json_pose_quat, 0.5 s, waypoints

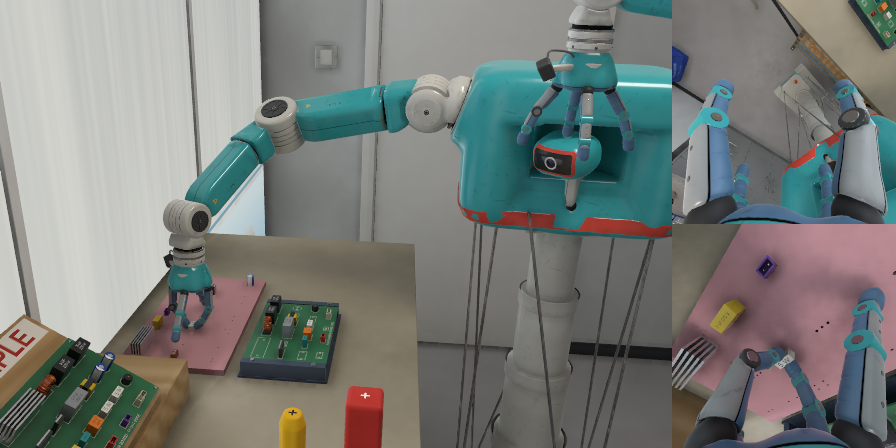R 264 -710 876, 10 2 -99, -9 100 1, 5, tips 0 -9 123, 91 0 113, 0 10 123, -94 0 111. L 350 -56 1304, 0 0 -100, 0 -100 0, 126, tips 0 73 123, 73 0 123, 0 -73 123, -73 0 123. Base. Camera 1305 -225 1512, -92 -17 -35, -19 98 2
{"right": {"position": [0.264, -0.710, 0.876], "rotation": [0.053, -0.046, 0.998, 0.006], "gripper": 0.005, "thumb": [0.000, -0.009, 0.123], "index": [0.091, 0.000, 0.113], "middle": [0.000, 0.010, 0.123], "ring": [-0.094, 0.000, 0.111]}, "left": {"position": [0.350, -0.056, 1.304], "rotation": [0.000, -1.000, 0.000, 0.001], "gripper": 0.126, "thumb": [0.000, 0.073, 0.123], "index": [0.073, 0.000, 0.123], "middle": [0.000, -0.073, 0.123], "ring": [-0.073, 0.000, 0.123]}, "base": [0.000, 0.000, 0.000]}

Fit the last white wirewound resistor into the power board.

{"right": {"position": [0.264, -0.710, 0.884], "gripper": 0.000, "thumb": [0.000, -0.006, 0.122], "index": [0.093, 0.000, 0.111], "middle": [0.000, 0.007, 0.121], "ring": [-0.089, 0.000, 0.114]}, "left": {"position": [0.349, -0.056, 1.304], "rotation": [0.000, -1.000, 0.000, 0.000]}}
